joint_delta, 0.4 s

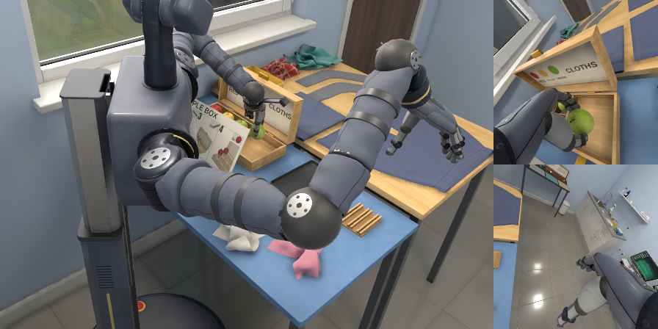R joints 111 44 -72 92 -101 97 -135, 568 -224 536, 0 0 -100, 100 0 0, 96, tips 15 -12 123, 21 106 124, 4 106 125, -13 107 122, -28 104 102. L joints 51 90 -81 128 38 -87 126, 351 476 133, 0 0 -100, -24 -97 0, 47, tips 15 -16 124, 24 -78 125, 6 -79 125, -10 -43 56, -22 -41 51. Torso joints 727. Base. Camera 121 -965 1061, 11 79 -60, 99 -9 7

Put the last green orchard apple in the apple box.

L461634466502476646477485t501489499i499507499m500506499r500500500l500500500 B500500500
